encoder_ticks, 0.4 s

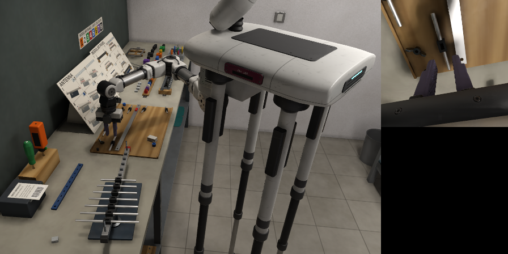R joints 22 93 -93 113 92 -86 -37, 615 261 81, -1 0 -100, -79 -61 0, 26. Torso joints 679. Base. Camera -476 970 917, 55 -64 -53, -74 -67 4
2295,3106,993,3330,3096,1068,1632,26,679,0,0,2048

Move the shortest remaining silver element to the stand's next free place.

2300,3081,958,3318,3060,1092,1595,26,678,0,0,2048
